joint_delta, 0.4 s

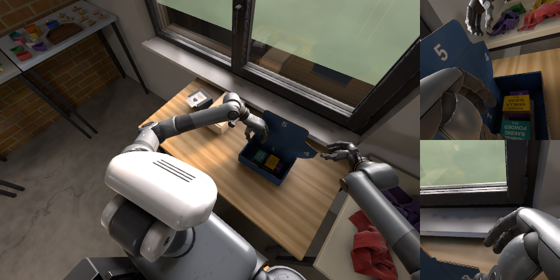R joints 65 81 -83 110 73 -21 81, 631 -190 955, 0 67 -74, 98 -16 -14, 40, tips 17 18 123, 26 75 124, 6 75 124, -15 75 121. L joints 30 46 -32 108 78 -64 -10, 543 81 898, -15 -21 -97, -53 84 -10, 42, tips 17 -17 124, 26 -76 125, 6 -75 125, -15 -76 121. Torso joints 651. Base. Camera 86 -89 1672, 36 38 -85, 63 -77 -7

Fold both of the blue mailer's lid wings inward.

R500500500500500500500499t500500500i500500500m500499500r500500500 L377589636563523535696498t500499500i500501500m500500499r499499500 B500500500
